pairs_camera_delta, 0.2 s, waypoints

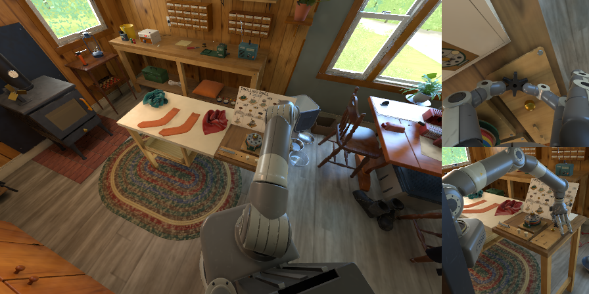R 418 -37 1144, -1 61 79, 60 64 -49, 31, tips 0 -30 158, 30 113 167, 0 24 160, -30 112 167. Base. Camera 894, 0 -61 -79

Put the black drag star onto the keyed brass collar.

position x=+0 y=+0 z=+0 grip=-15 thumb thumb_x=+0 thumb_y=+6 thumb_z=-2 index index_x=+0 index_y=-6 index_z=+4 middle middle_x=+0 middle_y=-8 middle_z=-4 ring ring_x=+0 ring_y=-8 ring_z=+5 | base forward=+0 left=+0 turn_left=+0.0
